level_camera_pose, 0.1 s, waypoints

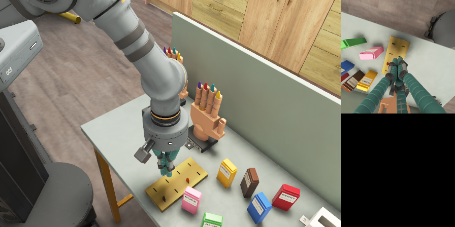R 16 594 373, 5 100 -5, -98 4 -18, 2. Base. Camera 682, 3 71 70, 100 -4 0
R504648343505600495402504482002 B500500500

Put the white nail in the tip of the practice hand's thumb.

R513641351504600496402503482000
